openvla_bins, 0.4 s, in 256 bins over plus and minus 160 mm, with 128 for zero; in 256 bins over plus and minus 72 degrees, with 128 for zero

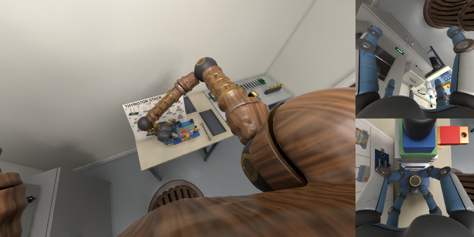R -34 125 876, 52 34 78, -31 93 -20, 46, tips 0 -33 179, 34 0 179, 1 32 179, -32 0 179. L -522 344 169, 0 57 82, 93 -31 21, 195, tips 0 110 179, 110 0 179, 0 -110 179, -110 0 179. Base. Head -22 55. Camera 850, 0 -57 -82

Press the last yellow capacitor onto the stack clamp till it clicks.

116 119 109 129 130 126 60 128 128 128 128 128 128 128 128 128 127 128 128 128 128 128 128 128 128 255 128 128 128 128 128 128 128 128 128 128 128 128 128 128 128 128 128
